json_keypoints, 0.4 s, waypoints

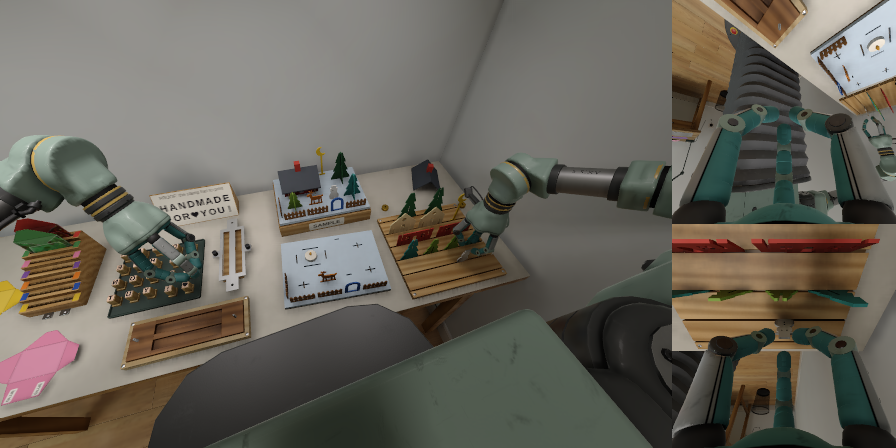R 329 -514 86, -5 1 -100, -58 -81 2, 25, tips 0 -21 147, 18 10 146, -18 10 146. L 398 157 244, -43 -36 -83, 86 -44 -25, 14, tips 0 15 147, 13 -7 146, -13 -7 147. Base. Head -20 52. Camera 96 -27 672, 58 -21 -79, -34 -94 0
{"right": {"points": [335.4, -514.4, 205.6, 342.2, -495.4, 85.2, 316.1, -531.7, 86.3], "thumb": [0.0, -20.6, 146.7], "index": [17.6, 9.6, 146.2], "middle": [-17.7, 10.1, 146.5]}, "left": {"points": [449.7, 200.3, 343.5, 413.1, 149.5, 239.6, 383.5, 164.7, 248.3], "thumb": [0.0, 15.4, 146.5], "index": [13.2, -7.4, 146.5], "middle": [-13.0, -7.3, 146.6]}, "base": [0.0, 0.0, 0.000], "head": [-0.349, 0.907]}

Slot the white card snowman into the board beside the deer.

{"right": {"points": [322.4, -513.3, 175.6, 334.6, -498.6, 55.7, 313.4, -528.2, 55.5], "thumb": [0.0, -15.6, 146.7], "index": [13.7, 7.6, 146.2], "middle": [-13.7, 8.1, 146.5]}, "left": {"points": [449.5, 200.2, 343.5, 412.9, 149.5, 239.7, 383.3, 164.7, 248.4], "thumb": [0.0, 16.0, 146.2], "index": [13.5, -7.5, 146.7], "middle": [-13.2, -7.5, 146.8]}, "base": [0.0, -0.1, 0.000]}
